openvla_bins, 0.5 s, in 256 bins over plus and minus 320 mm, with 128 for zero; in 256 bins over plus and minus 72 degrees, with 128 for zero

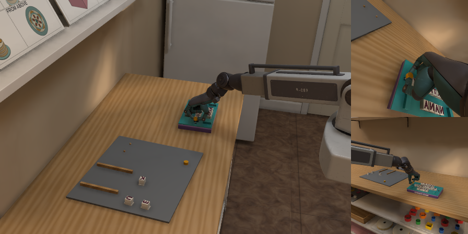R 85 14 1965, -7 88 46, -93 -23 29, 0, tips 17 33 104, 18 61 104, 7 33 73, -8 29 66, -17 31 59. Base. Camera 1753, 5 -89 -46

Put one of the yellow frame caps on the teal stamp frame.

128 132 130 128 128 128 0 129 128 128 128 128 128 128 128 128 128 128 128 128 128 128 128 128 128
